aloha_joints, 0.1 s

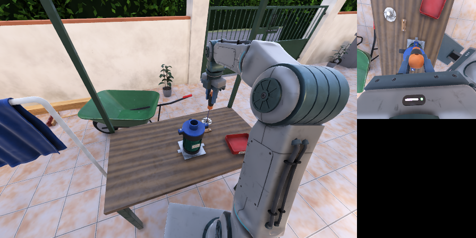R joints 7 18 21 82 -11 79 -112, 565 64 390, 5 -6 -100, -80 -60 0, 32. Torso joints 472. Base. Head 7 42. Camera 6 160 750, 73 9 -67, 12 -99 0
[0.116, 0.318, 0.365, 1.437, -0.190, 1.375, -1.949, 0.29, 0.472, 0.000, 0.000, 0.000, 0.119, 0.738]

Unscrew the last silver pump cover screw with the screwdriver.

[0.042, 0.343, 0.279, 1.391, -0.167, 1.427, -1.440, 0.20, 0.472, 0.000, 0.000, 0.000, 0.116, 0.738]
